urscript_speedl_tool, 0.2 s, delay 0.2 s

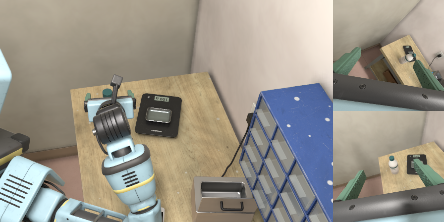R -115 832 794, -13 46 88, 99 0 15, 100. L -698 835 1064, 66 50 56, 75 -39 -53, 110. Camera 1296, 4 74 67, 100 -5 0

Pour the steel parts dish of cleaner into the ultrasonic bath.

speedl(in_tool([0.016, 0.075, 0.157, 0.32, 0.32, 0.17]), a=5) # right
rq_move(23) # right
speedl(in_tool([0.000, 0.000, 0.000, 0.00, 0.00, 0.00]), a=5) # left
rq_move(0) # left
